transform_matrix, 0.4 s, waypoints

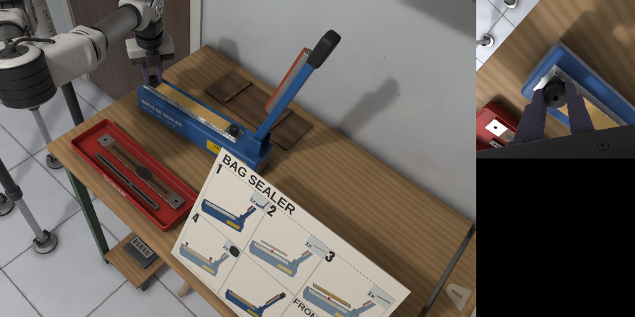R 495 183 914, 0 1 -100, 61 79 0, 23. Base. Camera 1092 -437 1725, -26 53 -81, 83 55 9
matrix: -0.789 0.614 0.000 0.495 0.614 0.789 0.005 0.183 0.003 0.004 -1.000 0.914; gripper: 0.023
base: 0.000 0.000 0.000

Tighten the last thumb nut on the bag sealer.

matrix: -0.528 0.849 -0.001 0.495 0.849 0.528 0.007 0.182 0.006 0.003 -1.000 0.914; gripper: 0.034
